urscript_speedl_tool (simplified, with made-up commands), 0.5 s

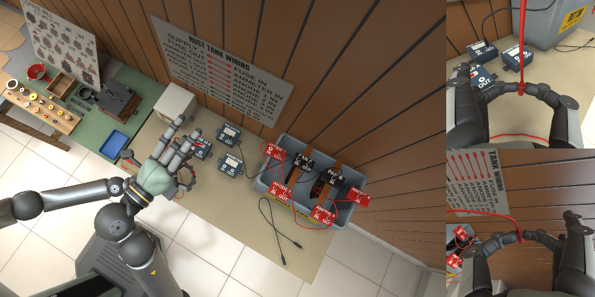R -80 589 181, 63 8 77, 5 -100 6, 6, tips 0 -14 128, 23 78 145, 0 9 132, -23 77 145. L -125 1106 194, 87 44 24, 24 5 -97, 5, tips 0 14 128, 23 -88 141, 0 -9 130, -23 -82 143. Base. Camera 1969, -1 96 27, 100 1 0

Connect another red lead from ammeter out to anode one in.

right: speedl(in_tool([0.000, 0.000, -0.001, 0.00, 0.00, 0.00]), a=5)
right: rq_move(255)
right: set_thumb([0.000, 0.000, 0.000])
right: set_index([0.000, 0.000, 0.000])
right: set_middle([0.000, 0.000, 0.000])
right: set_ring([0.000, 0.000, 0.000])
left: speedl(in_tool([0.047, 0.078, -0.113, 0.00, 0.00, 0.00]), a=5)
left: rq_move(255)
left: set_thumb([0.000, 0.000, 0.000])
left: set_index([0.000, 0.006, 0.004])
left: set_middle([0.000, 0.000, 0.000])
left: set_ring([0.000, 0.000, 0.000])
set_base([0.000, 0.000, 0.000])
